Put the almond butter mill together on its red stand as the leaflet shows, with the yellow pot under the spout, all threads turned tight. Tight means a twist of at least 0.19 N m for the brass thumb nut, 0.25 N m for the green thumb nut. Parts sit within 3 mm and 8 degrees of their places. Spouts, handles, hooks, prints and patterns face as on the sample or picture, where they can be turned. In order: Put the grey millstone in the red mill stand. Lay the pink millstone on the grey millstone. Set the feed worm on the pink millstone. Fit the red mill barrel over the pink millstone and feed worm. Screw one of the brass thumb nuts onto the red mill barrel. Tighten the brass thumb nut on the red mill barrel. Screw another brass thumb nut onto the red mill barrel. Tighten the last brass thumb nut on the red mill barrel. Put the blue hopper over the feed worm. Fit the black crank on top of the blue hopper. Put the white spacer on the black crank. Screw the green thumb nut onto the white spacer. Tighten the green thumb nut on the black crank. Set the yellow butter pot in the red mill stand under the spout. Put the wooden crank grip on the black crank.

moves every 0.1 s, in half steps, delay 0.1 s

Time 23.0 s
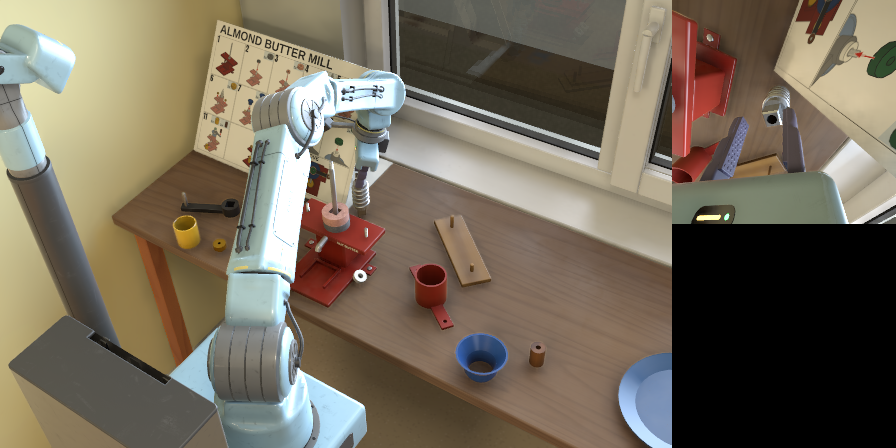C543 R493796606474597499499501600042e467713544

R499506498
hold
R500500500500500500460
R500498500500500500460
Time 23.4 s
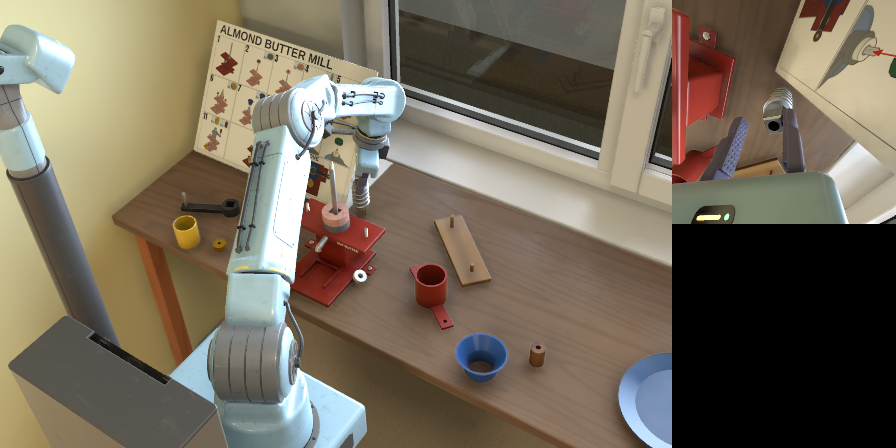C543 R493798606474597499499501600042e467713544

R500498500500500500460
hold
hold
hold
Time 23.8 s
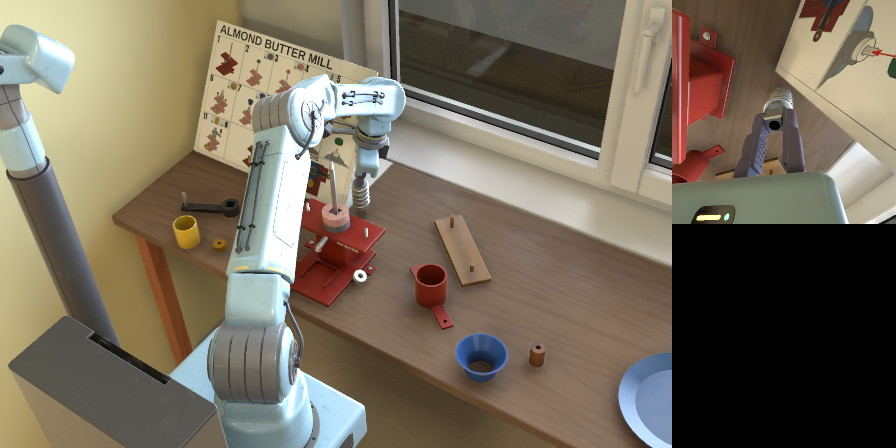C543 R493798606474597499499501600018e467713544

hold
hold
R500478500
R499452498500498500500
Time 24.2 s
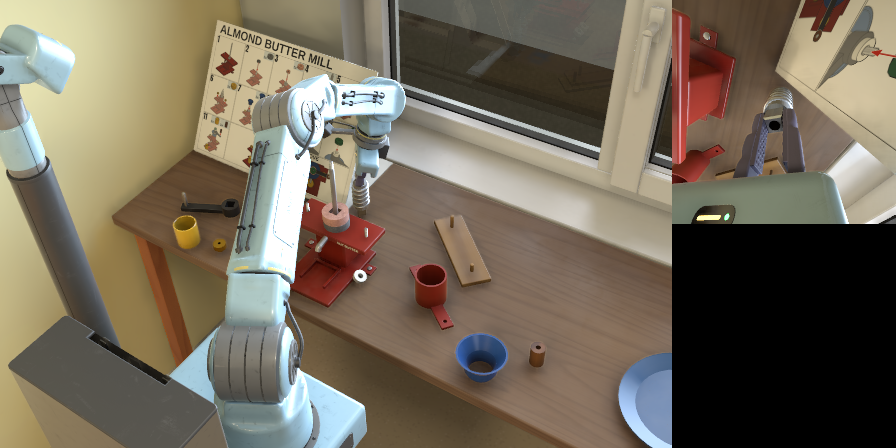C543 R493798606474597499499501600018e467713544

R497428492500490500500
R494418487500480500500
R492408481500472500500
R490402477500468500500
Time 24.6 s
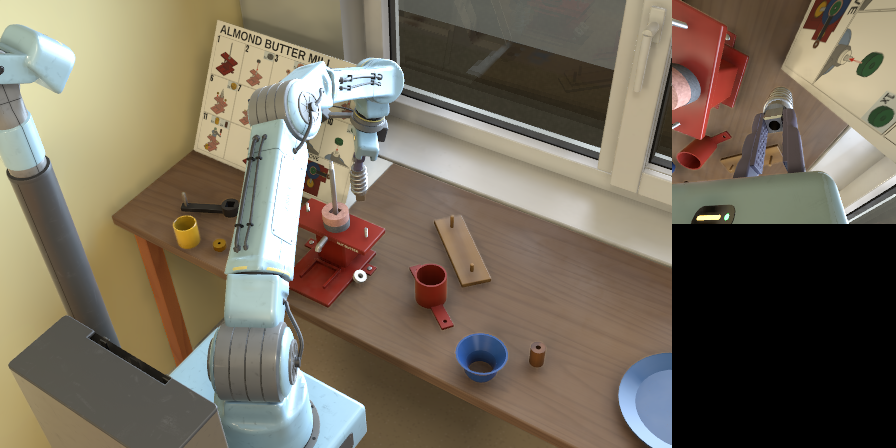C543 R492785604474597497491501600018e466705540

R490400477500466500500
R491400476500466500500
R490400475500466500500e495458471
R490400475500466500500e495462474
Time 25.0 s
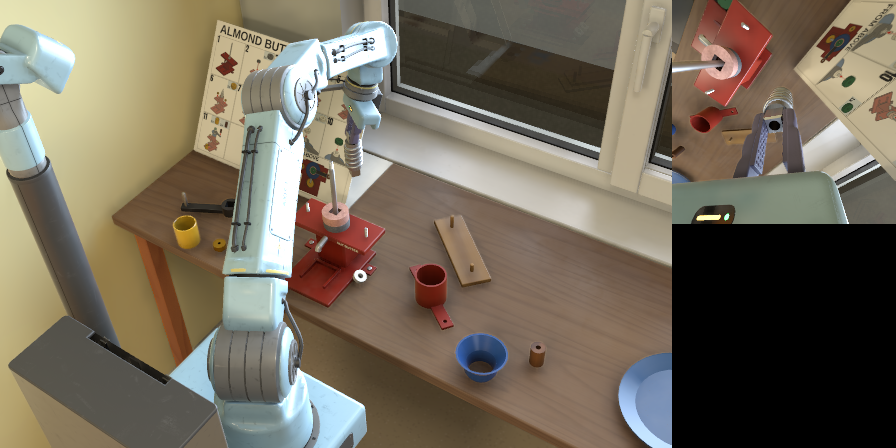C543 R490763599476597491467500594018e466693533

R489400476498466501500
R489400473498464501500
R484414457500462500500
R477430439500460500500
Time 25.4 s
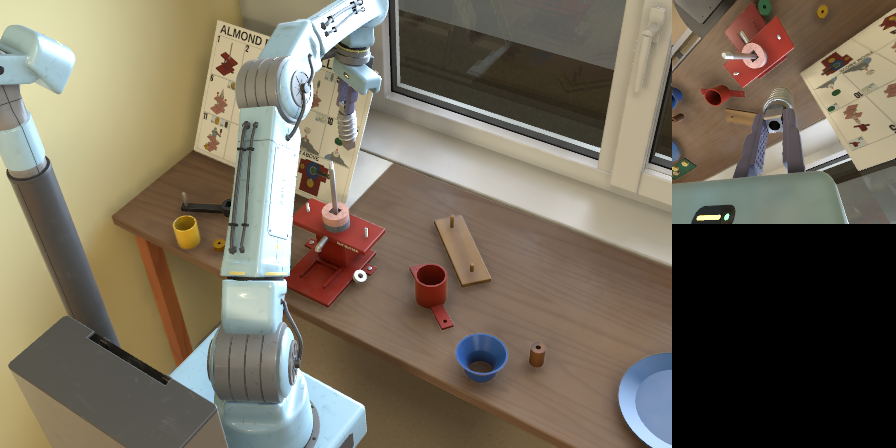C543 R488741594479596485443501582018e466685527

R470456420500462500500
R469482412500466500500
R474496429500474500500
R483500450500482500500
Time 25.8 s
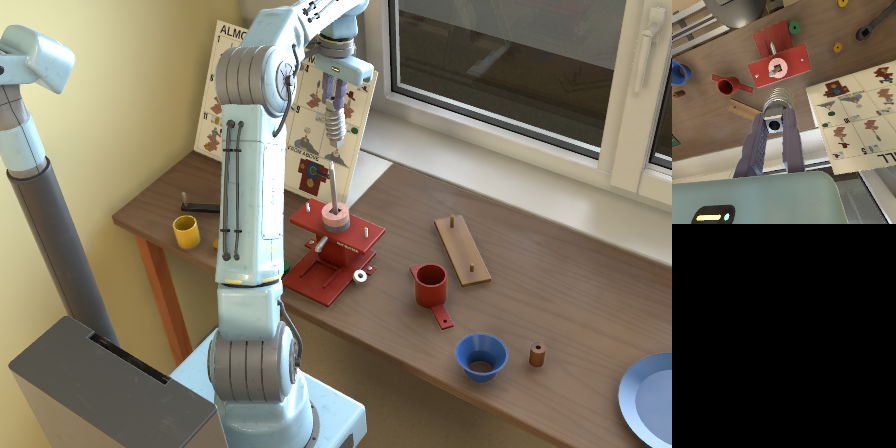C543 R482731578483597480423500564018e461671512

R491504476497490500500
hold
R498500501500500500500
R500498500
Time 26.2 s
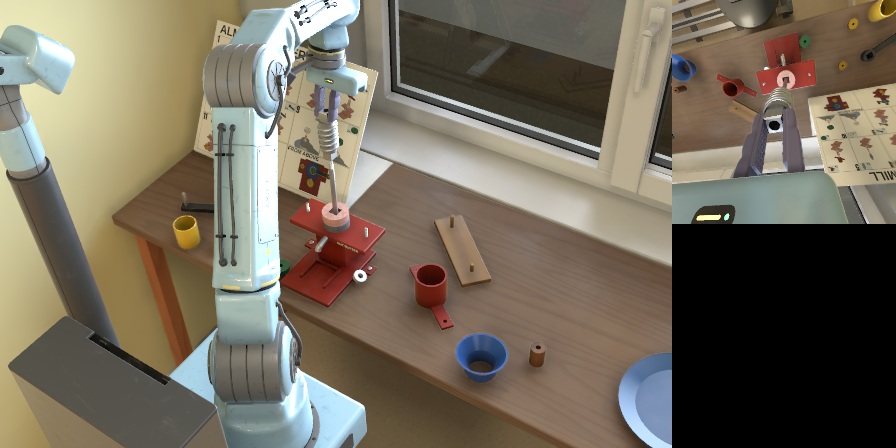C543 R480731571485596478417501556018e459667507

hold
R501502502
R500510500
R500518500
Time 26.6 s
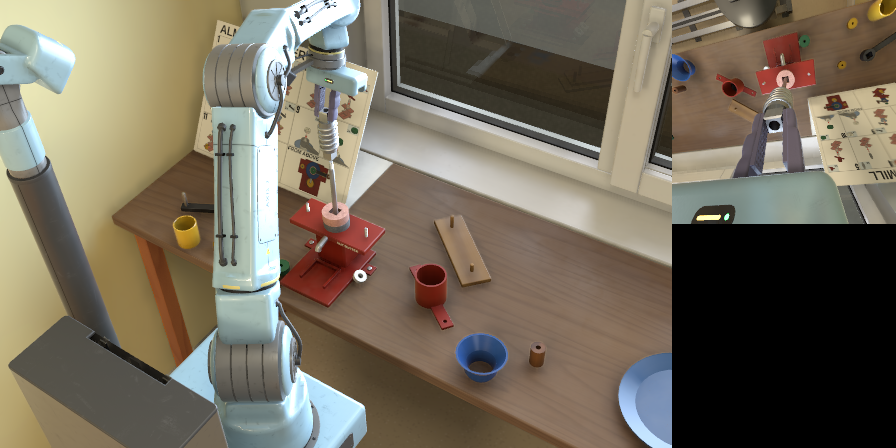C543 R480731571485596478418500557018e459667507

R500522500
R500520500
R500518500
R500518500
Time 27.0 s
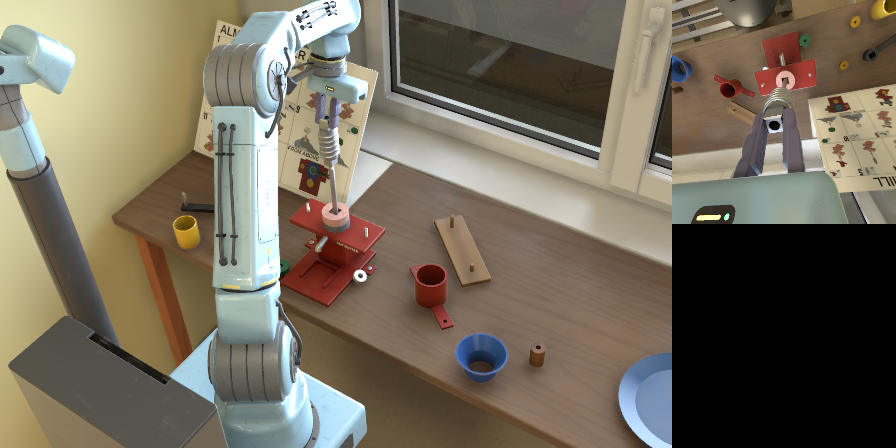C543 R480736571485596478418500557018e459667507

R500524500
R500532500
R500548500
R500562500
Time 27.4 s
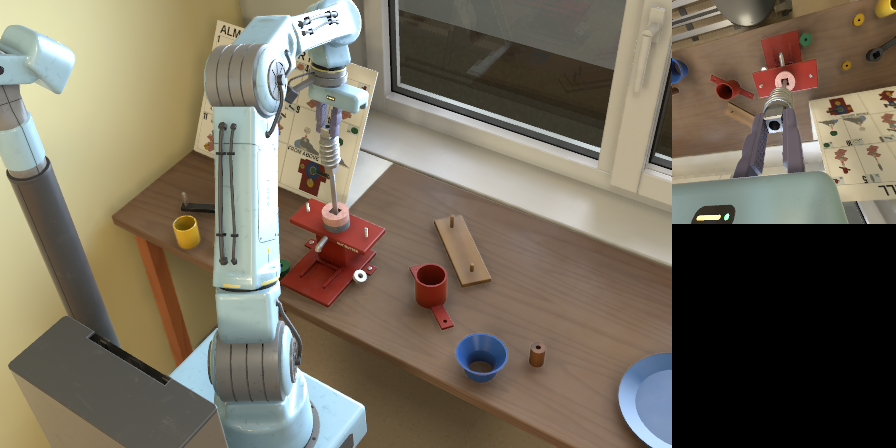C543 R480741571485596478417500557018e459668509

R500568500e493518523
R500570500
R498564501
R500554500
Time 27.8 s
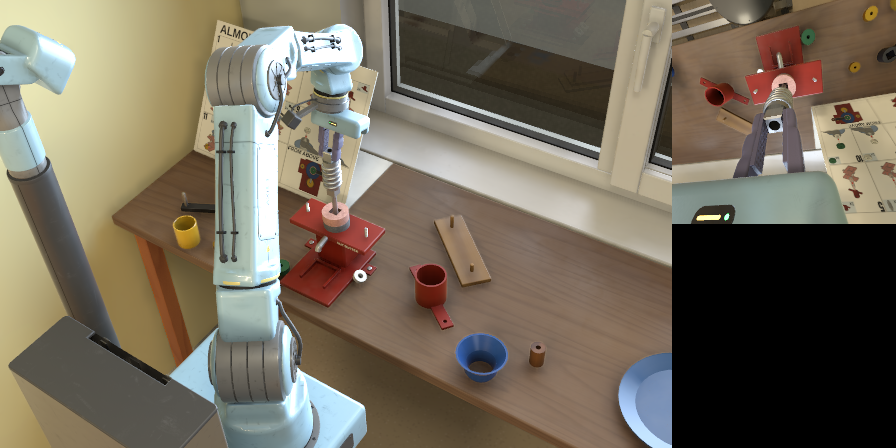C543 R479756571485596478417500556018e458672514

R500540500
R500526500
R500518500
R500514500
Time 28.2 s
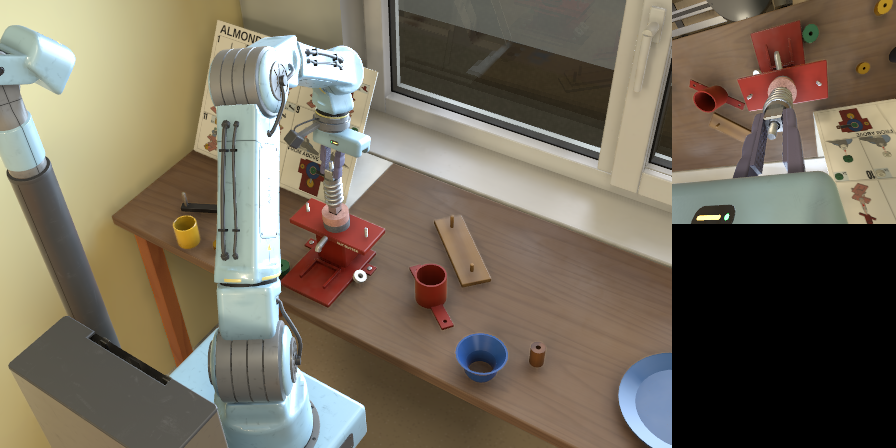C543 R479765571485596478418500557018e458675517

R500510500
hold
hold
R500500500500500500511
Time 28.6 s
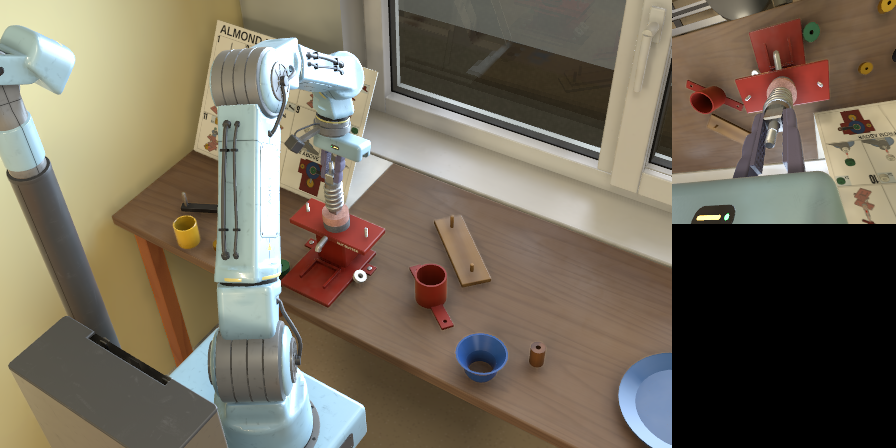C543 R480768571485597478418500557018e459676518

hold
hold
hold
hold
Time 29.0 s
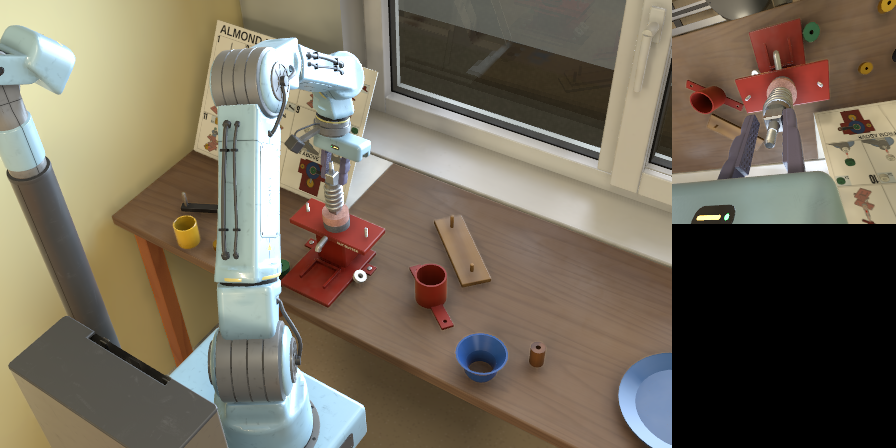C543 R480768571485597478418500557029e459676518

hold
R499480506
R504458515
R517448525497498502500
R534456530494496505500
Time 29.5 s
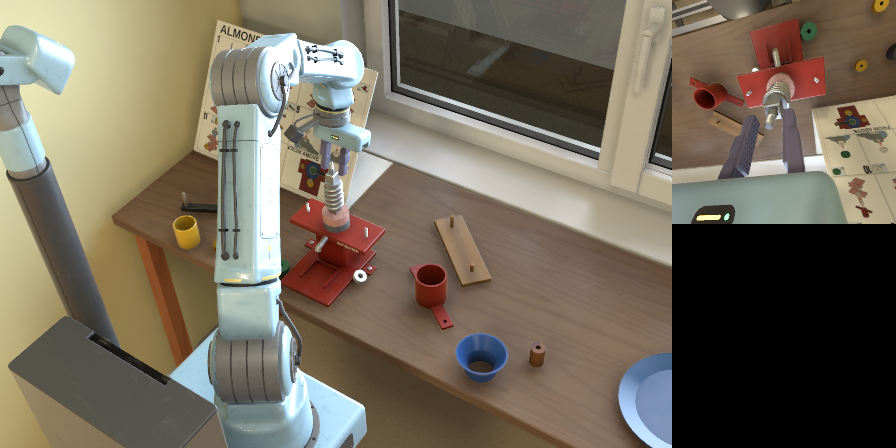C543 R480762573485596478417500556029e459675517

R551496529488494507500
R562538517483492511500
R560562489481490512500
R552564456483490511500
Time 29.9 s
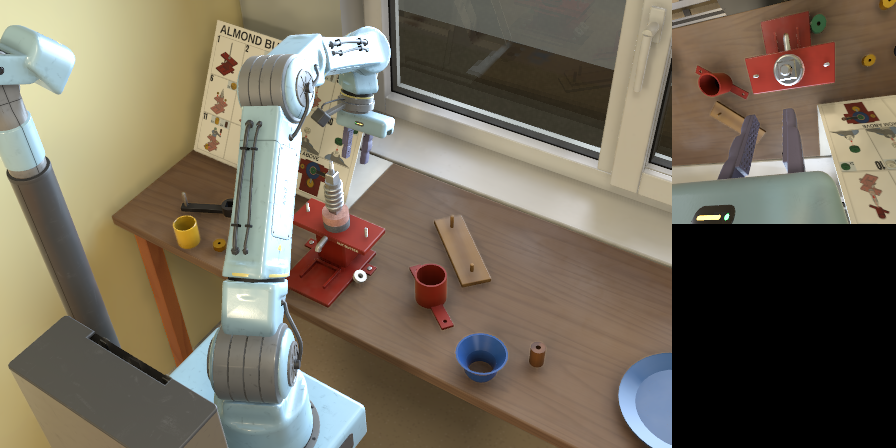C543 R492764578480592467415500552029e467683525

R547562440482490509500
R547564437482490509540
R544562437482490509540
R545562434483490508540
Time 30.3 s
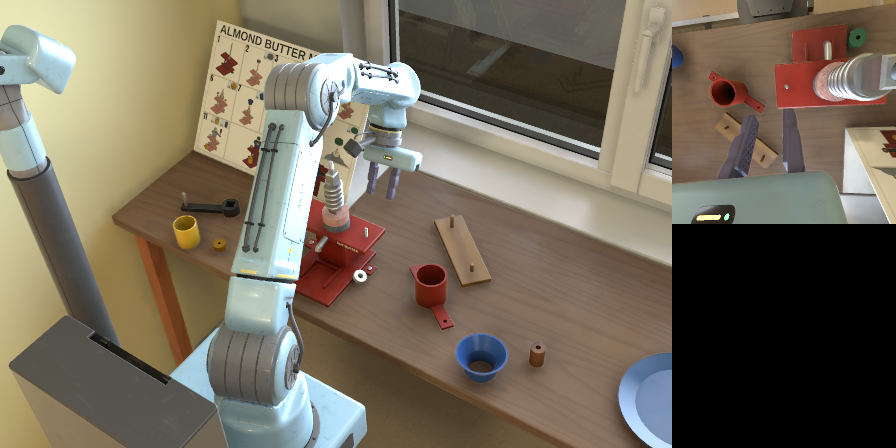C543 R502777565476586454411500545033e476690529

R544564437482490506533e526536517
R544562437482490506500
R543560438482490506500
R541554442482492506500
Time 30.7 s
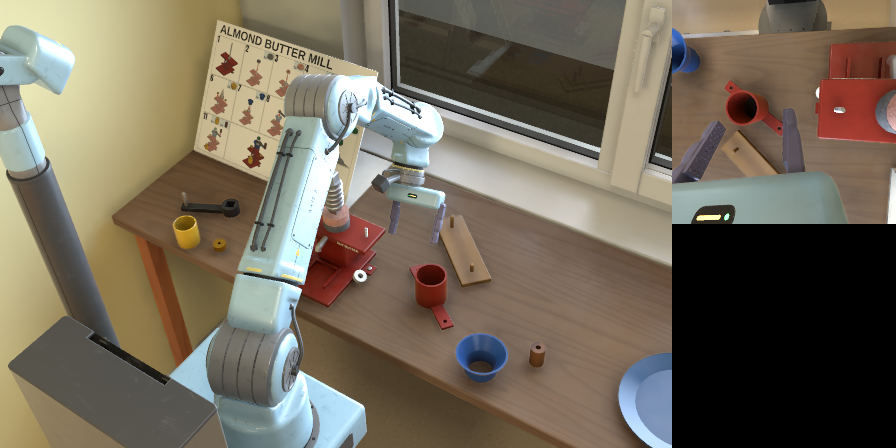C543 R511791551475577441408500539071e483698532

R533544454487494506500
R522530470491496502500
R510516484496496501500
hold
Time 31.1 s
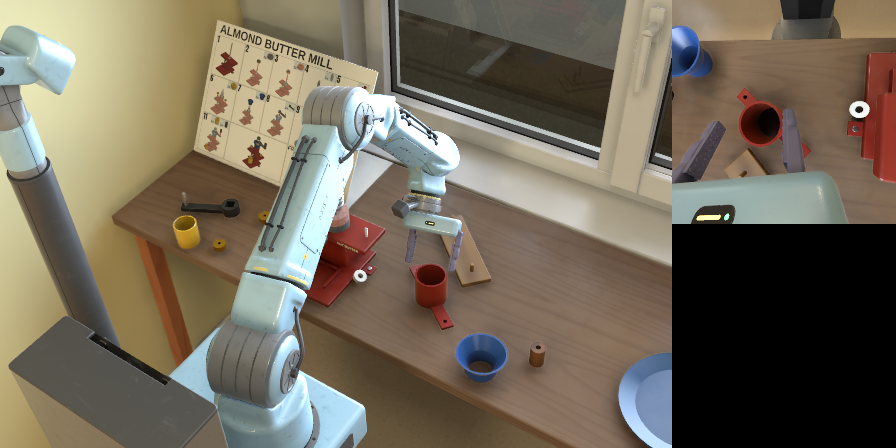C543 R518799541476570433406500535072e489705534

R500500500
R500498500
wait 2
R500516500
R502530499
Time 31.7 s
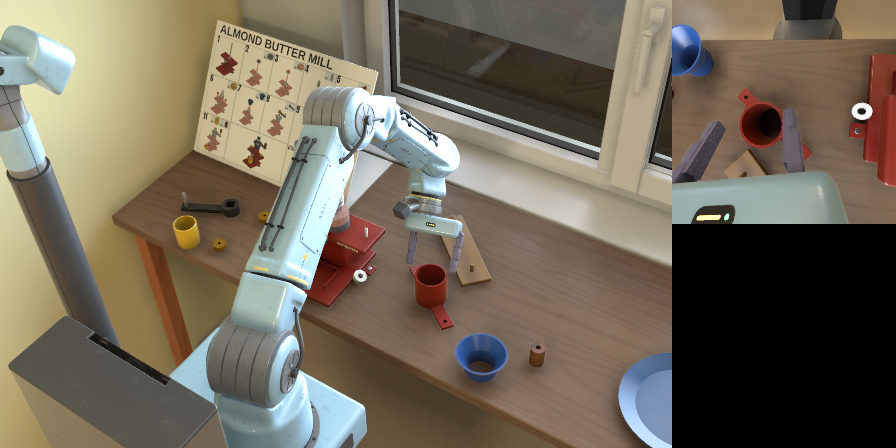C543 R518799541476570433406500534071e489706535

R503538500
R503538500
R504530499
R506520498
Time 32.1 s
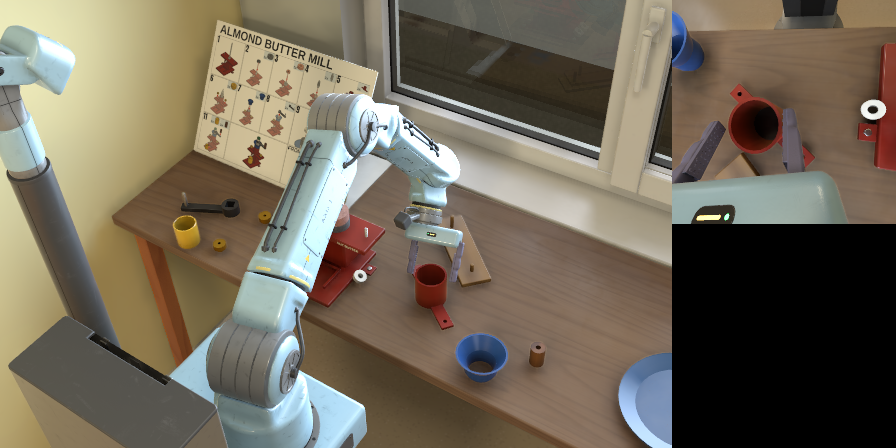C543 R518807541476570433406500534071e491711537

R503510498
hold
R500500500
R500500500500500500460
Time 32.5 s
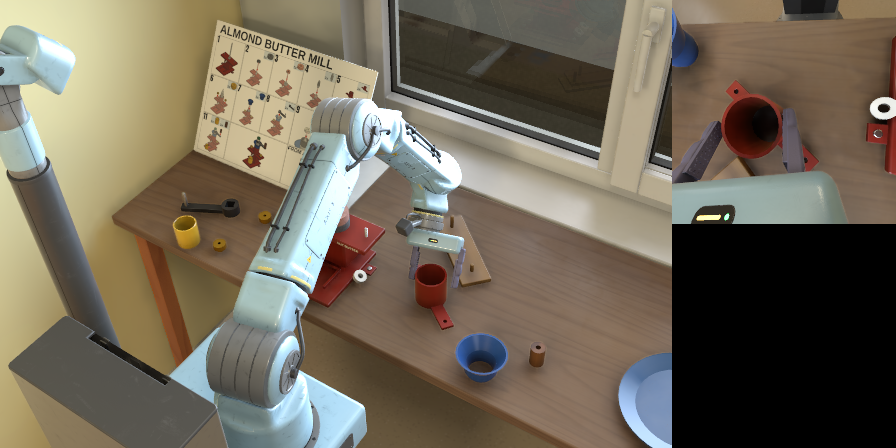C543 R519810541476570433406500534071e492713537

R500500500500500500460
R500500500500500500460
hold
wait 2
R500500500500500500460
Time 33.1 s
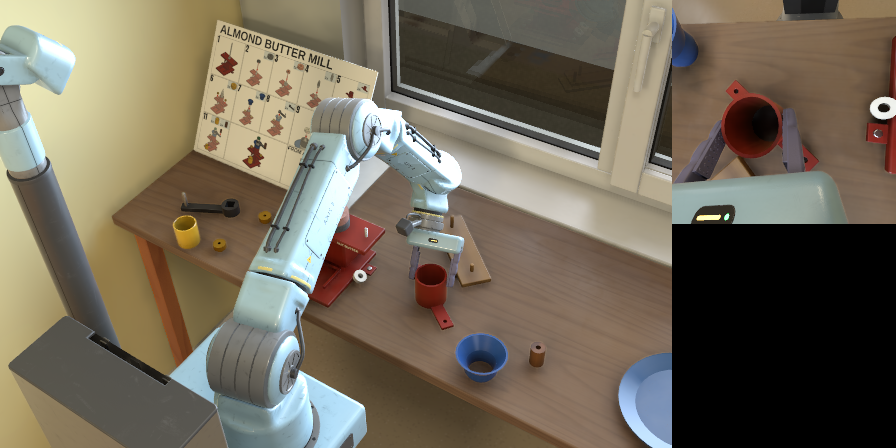C543 R519810541476570433406500534060e492713537

R500500500500500500490
R500500500500500500490
R500500500500500500490
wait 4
R500476500
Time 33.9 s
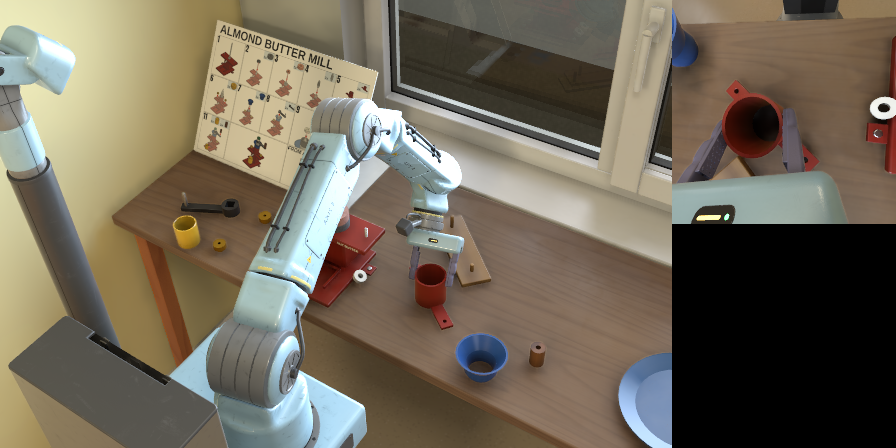C543 R519810541476570433406500534060e492713537

R500448503
R494424512499494498500
R486414524499488498500
R479404532500484500500
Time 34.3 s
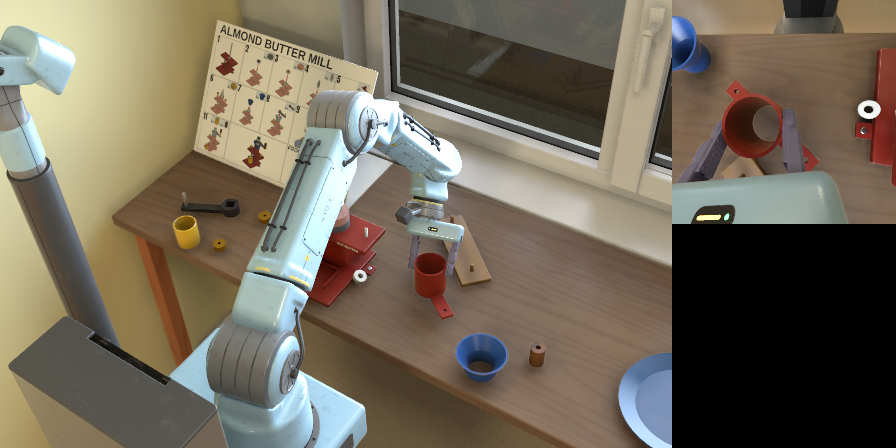C543 R518800542477570433405500532060e490707535

R480400533500482500500
R479402535500480500500e457458488
R478400537500480500500
R479400535500480500500
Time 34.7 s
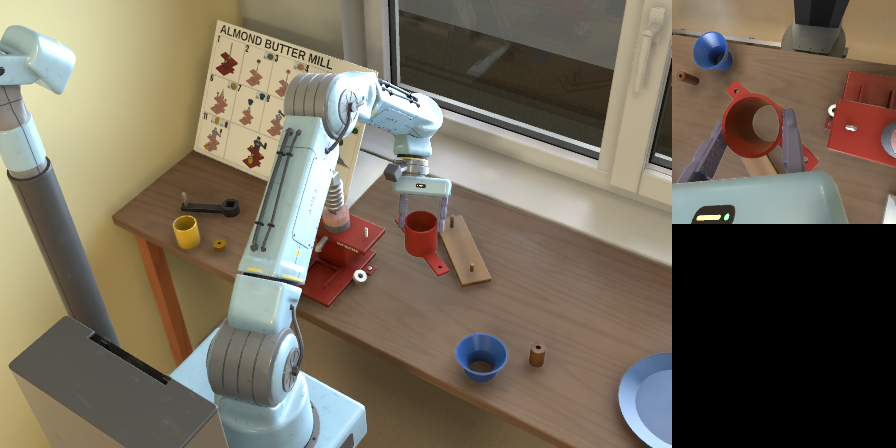C543 R514779549486571430402500519060e481696531

R480402533500482500500
R479402535499482498500
R474402535499480498500
R463410534498478501500
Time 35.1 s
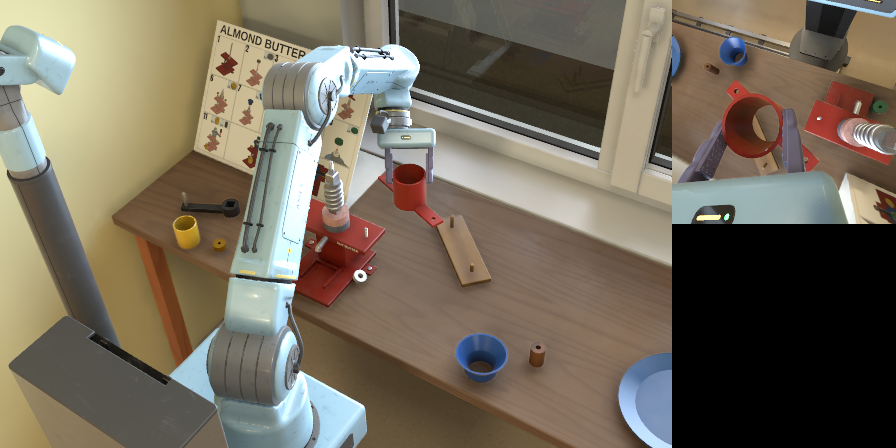C543 R510758557497571429400500505060e474689528

R448420534498476501500
R425442528500476500500
R409466521500476500500
R402492514499476498500
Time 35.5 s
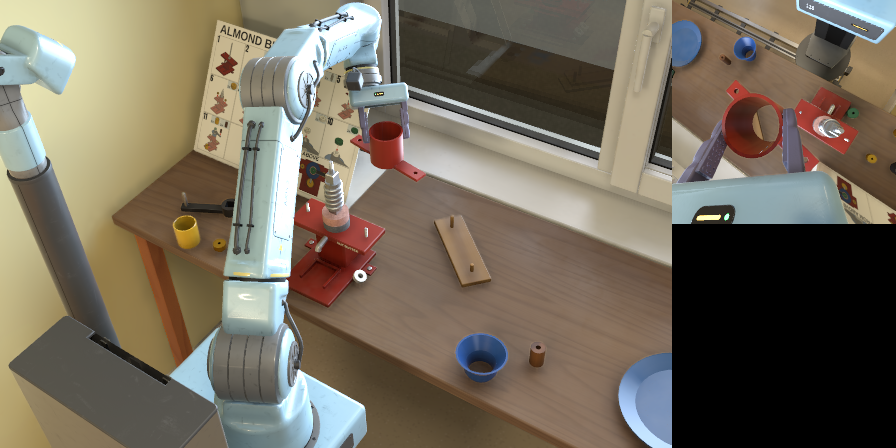C543 R498741564508571430401500488060e466684526

R403508510499480498500
R421514503500486500500
R446512502500490500500
R474506500
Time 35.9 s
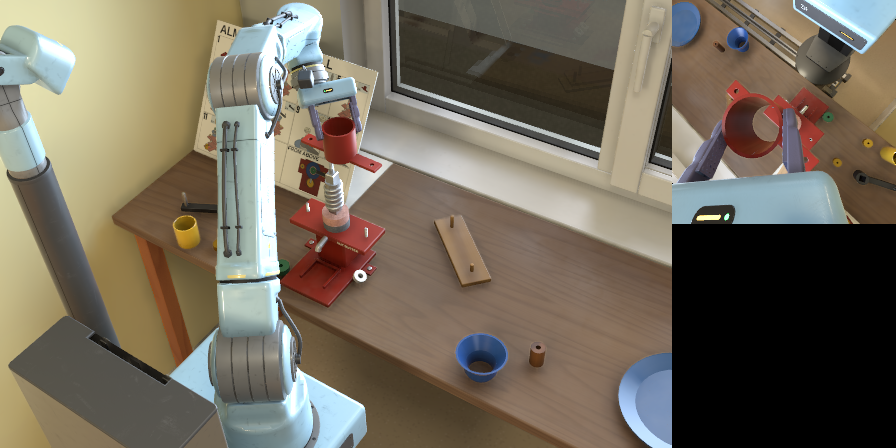C543 R478741566519570431404500473060e454682524

R493500501500498500500
hold
hold
R500524500
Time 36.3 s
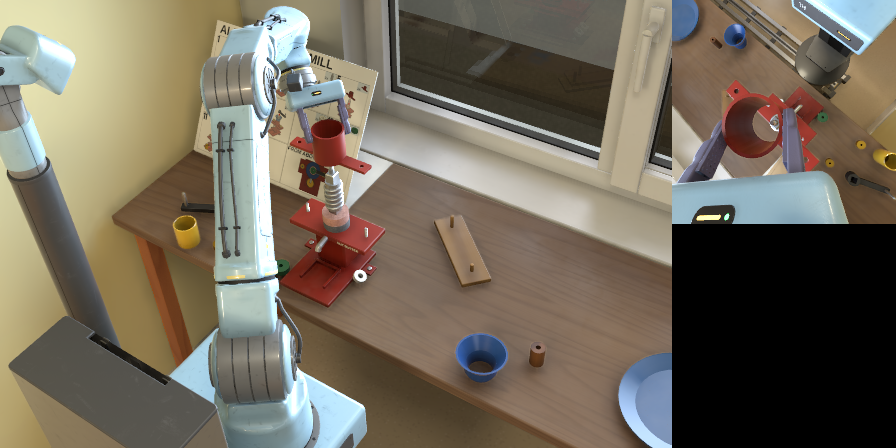C543 R475742566521570432405500470060e453681524

R500550500
R500566500
R500572500
R500574500
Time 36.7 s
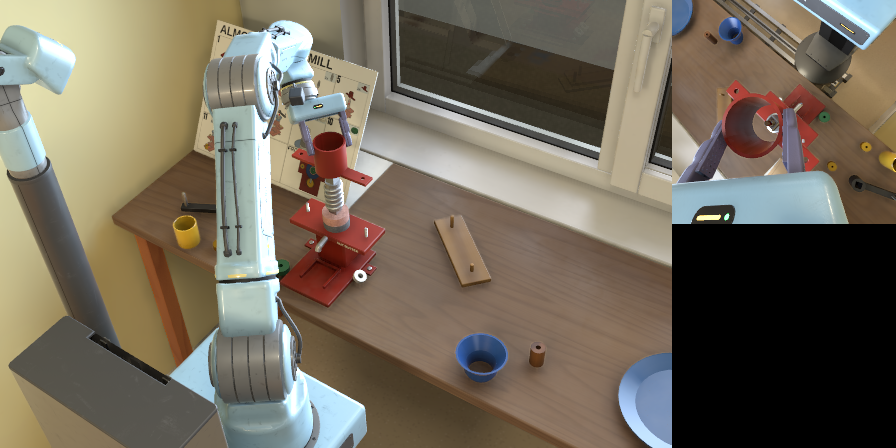C543 R475751566521570432405499470060e453684527

R500574500
R500572500
R500570500
R500554500
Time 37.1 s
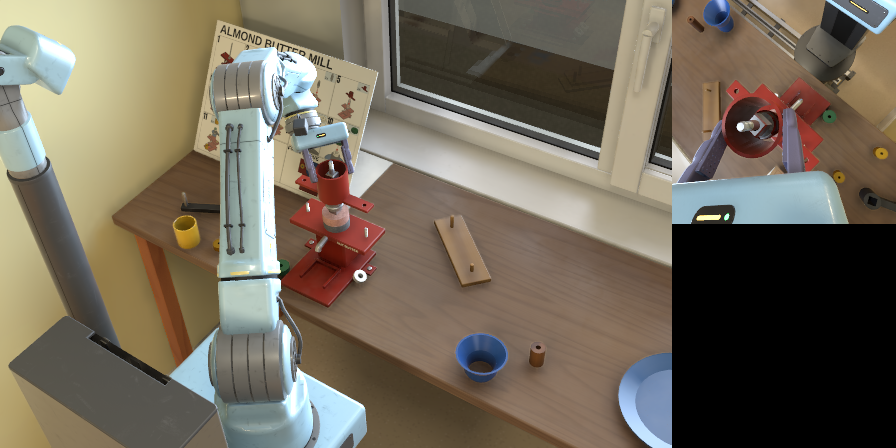C543 R475768566521570432405499470060e454690532

R500536500502500499500e493516513
R500524500
R498520501
R500518500
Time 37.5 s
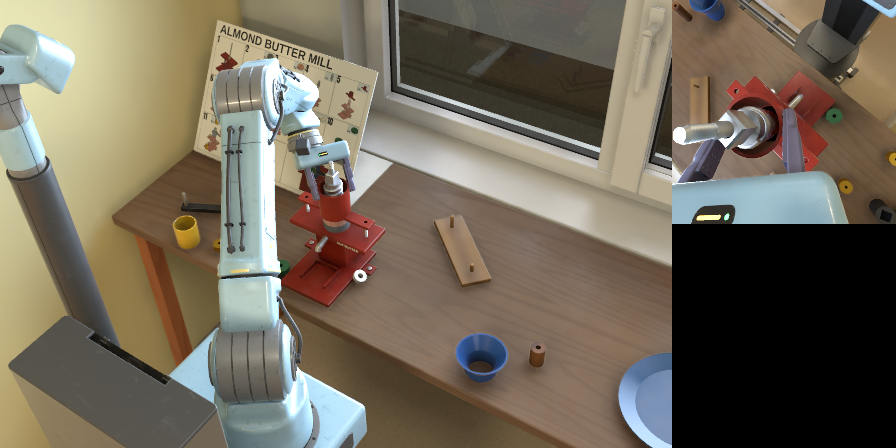C543 R475778566521570432405500470060e454695535

R500518500
R500518500
R500516500
R500516500
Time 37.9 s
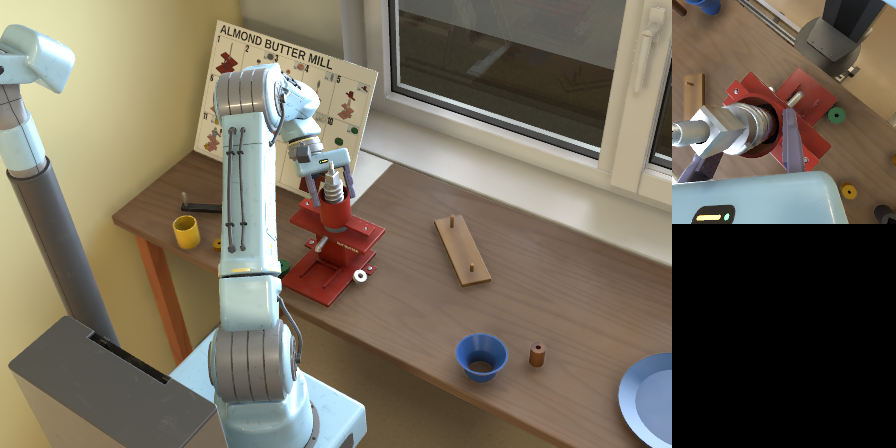C543 R475782566521570432405500470060e454697536

R500516500
R500510500
hold
hold
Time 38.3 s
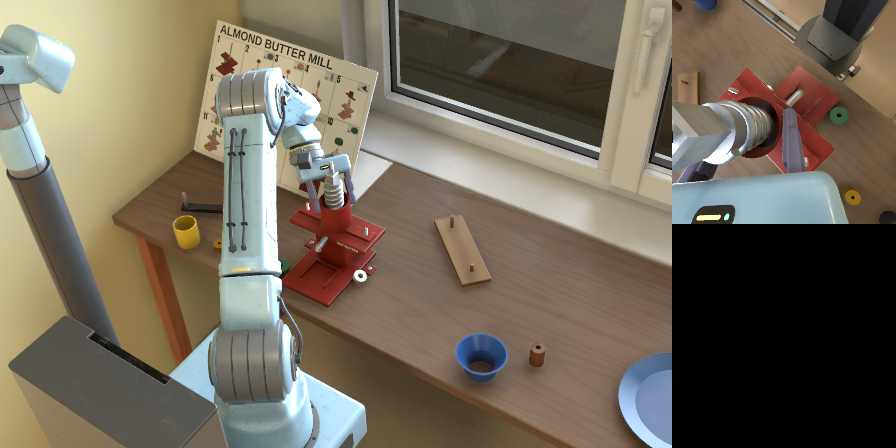C543 R475785566521570432405500470060e454699538

R500502500500500500511
hold
hold
hold
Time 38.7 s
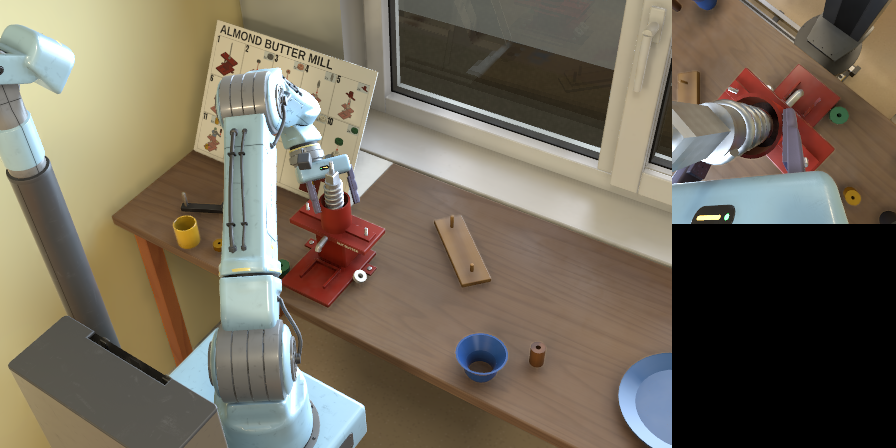C543 R475786566521570432405500470072e454699538

hold
hold
R491482515
R481466530501498502500
R459456535511486504500
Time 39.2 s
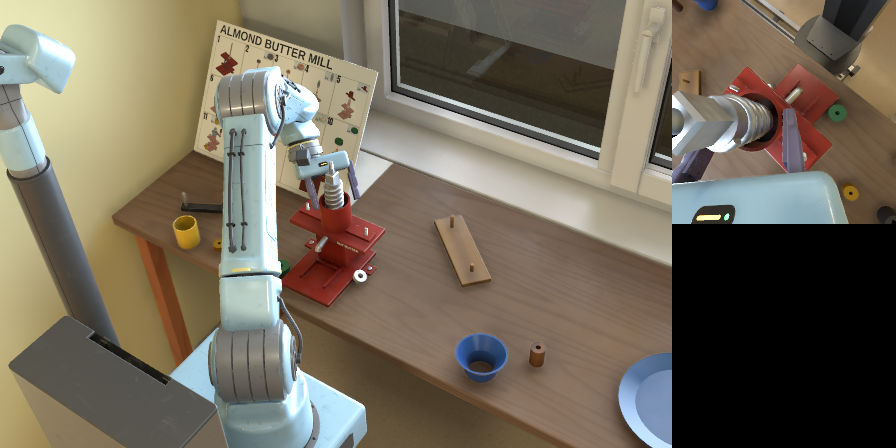C543 R474783568521570432405500470071e454699538

R440462530519470508500
R425494518526458513500e471454467
R422532508529450518500e480458468
R421552503531446524500
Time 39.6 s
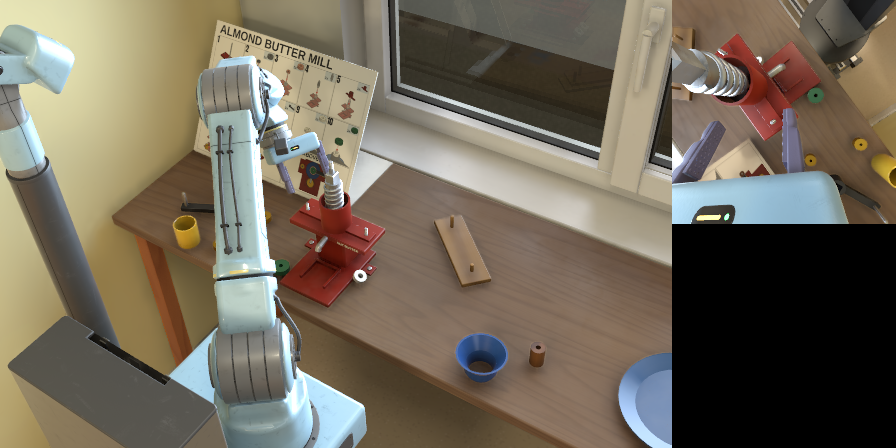C543 R460780574530582450415499447071e448692533

R418560503531446526472
R420564505528446529500
R420564502525446531500
R420562502520446535500
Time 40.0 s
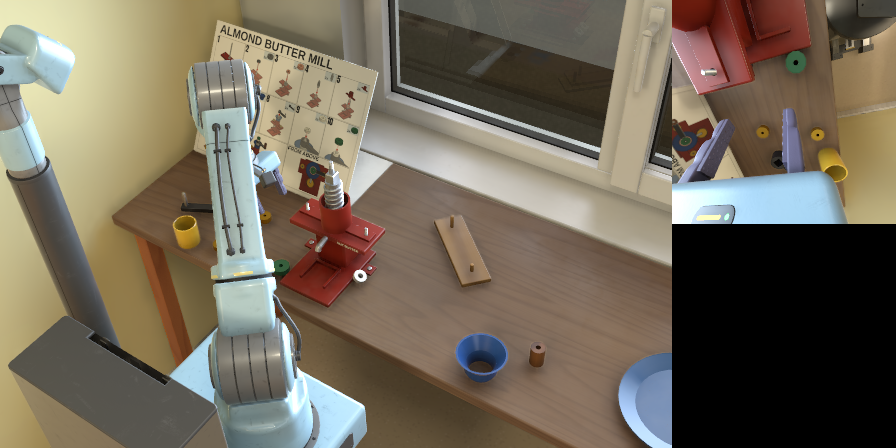C543 R443793575526595482444499417053e445687528

R421562504517446538500
R423564505513446539500
R427560504508450537500
R441548503506460531500
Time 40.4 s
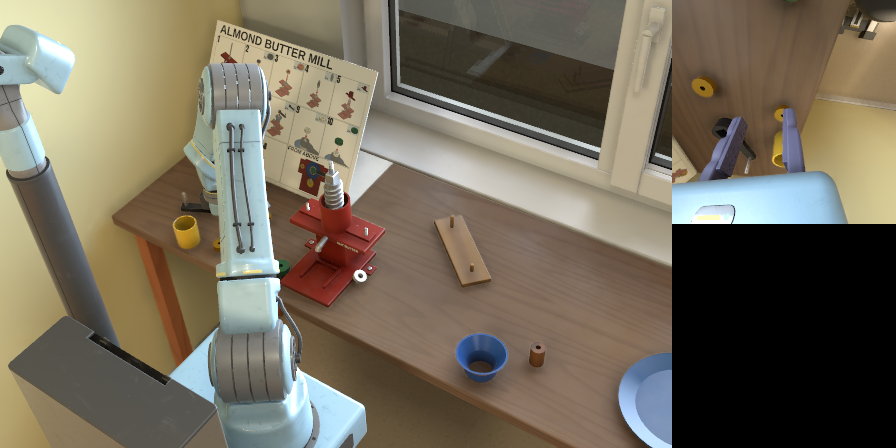C543 R425806575502600498482499402043e449690531

R458536502503470523500
R480520500500484513500
R496508501
hold
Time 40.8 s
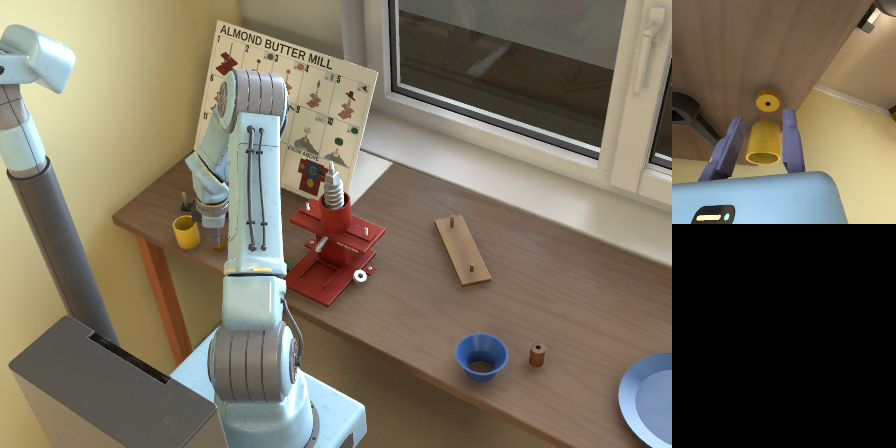C543 R418812576488599499501499400043e455697537

R501500502500500500500
hold
R500502500
R503518500500496500500
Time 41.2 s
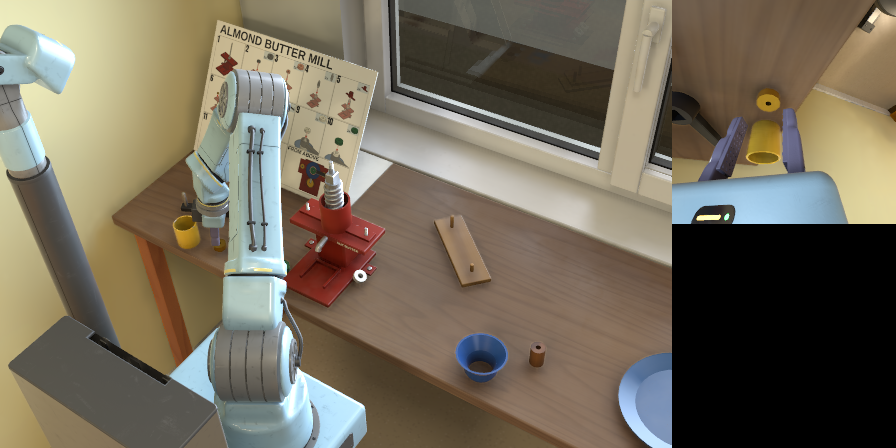C543 R418812576488599499501499400043e455698537

R503534500500494500500
R502536506500496500500
R501526507500498500500
R501514504500498500500
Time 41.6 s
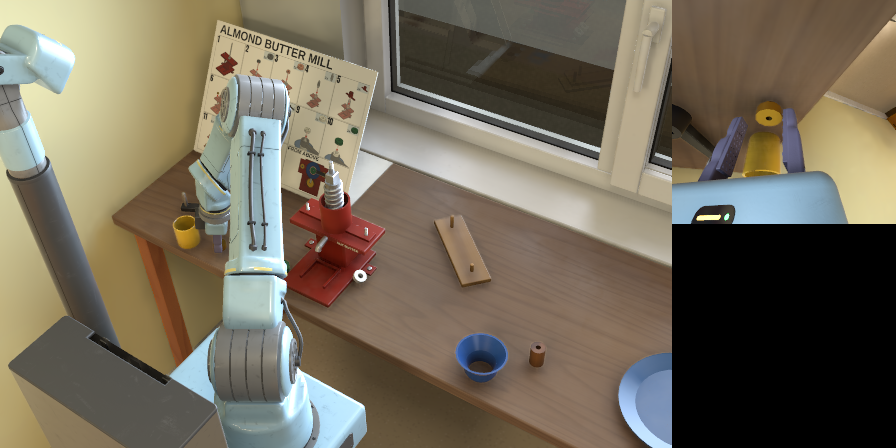C543 R418819576488599499504499400043e455702539

hold
hold
R500500500500500500460
R500500500500500500460
R500500500500500500460
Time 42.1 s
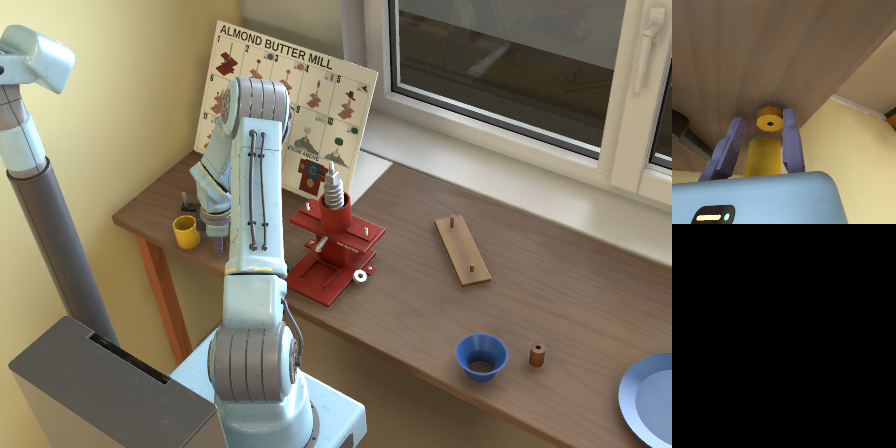C543 R418820577488599499504499400041e455703540

hold
hold
hold
hold
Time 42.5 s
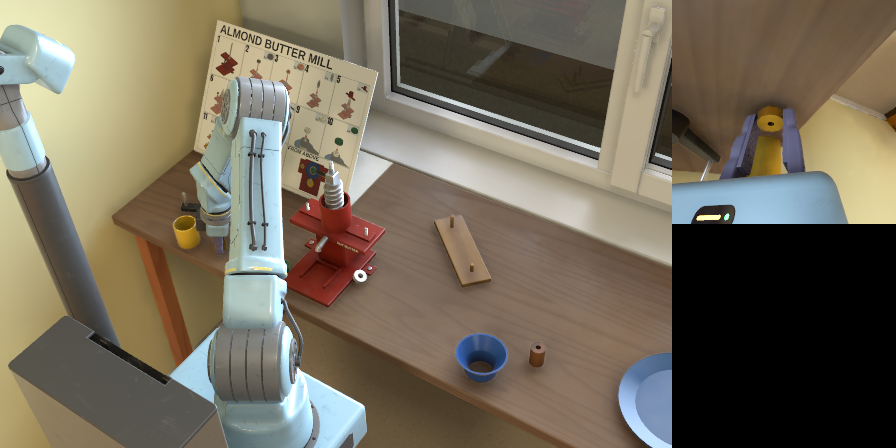C543 R418820577488599499504499400027e455703540

hold
R500478500
R504452502
R522438508500498500500
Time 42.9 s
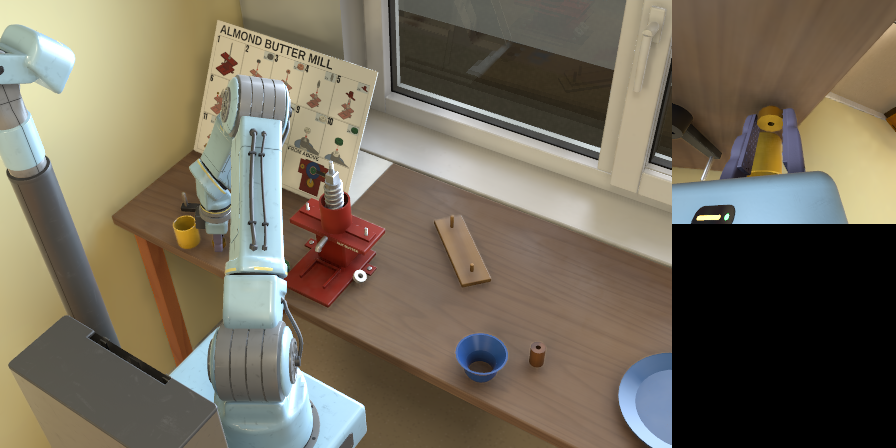C543 R418817577488599499505499400027e455702540

R542432518500494500500
R557428524500492500500
R564426526500492500500
R568426531500492500500
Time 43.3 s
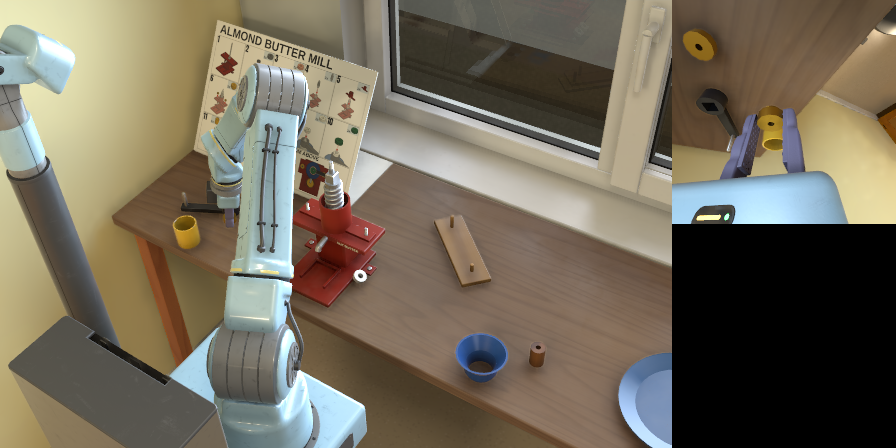C543 R428802581488599498509499400027e464694534

R569426530500492500500
R567428526500492500500
R569428527500492500500
R576434522500490500500
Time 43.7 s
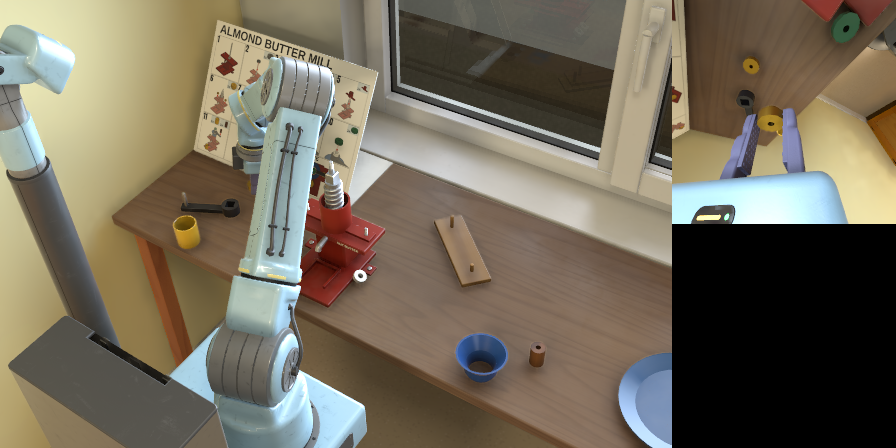C543 R442786587488599498515500401027e474688528

R584442516500490500500
R590452508500490500500
R595462501500492500500
R598474492500492500500
